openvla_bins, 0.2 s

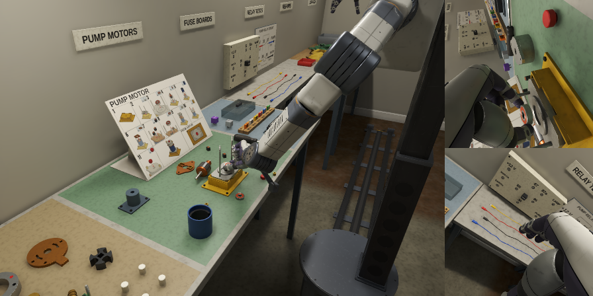R 592 -661 1462, -1 88 48, -86 -25 44, 96, tips 15 -12 123, 21 106 124, 4 106 125, -13 107 122, -28 104 102. L 27 55 1024, -71 31 63, -50 42 -76, 14, tips 14 -25 124, 15 -65 126, 7 -44 66, -10 -42 59, -21 -40 54. Camera 608, 0 -88 -48

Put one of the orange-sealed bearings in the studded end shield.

128 128 128 128 128 128 255 128 128 128 128 128 128 128 128 128 128 128 128 128 128 128 126 129 130 128 128 128 1 128 128 128 128 128 128 128 128 128 128 128 128 128 128 128
